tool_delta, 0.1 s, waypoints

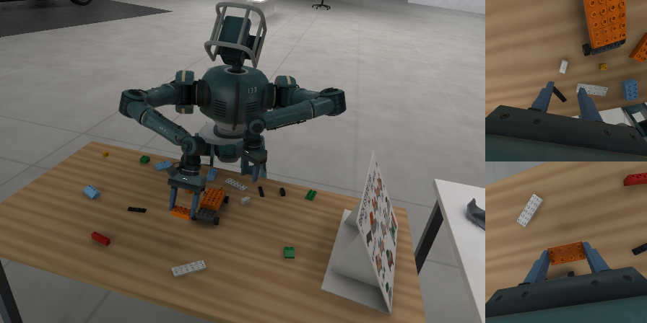R -138 732 924, -12 92 -37, -94 0 33, 63. L 78 719 1134, 0 100 0, -72 0 69, 47. Base. Camera 828, 4 50 86, 100 -7 0

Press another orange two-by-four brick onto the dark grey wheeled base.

R435467461504500491491 L426460505499500541500 B500500500
